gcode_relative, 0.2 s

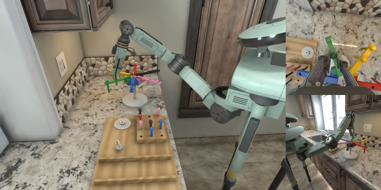R 813 152 243, 22 22 -95, 68 -73 0, 16. Base. Camera 146 832 654, 49 -70 -52, -82 -57 -2

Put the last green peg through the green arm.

G91 G1 X0.2 Y0.1 Z-18.5 A0.0 B0.0 C0.0 S11.7
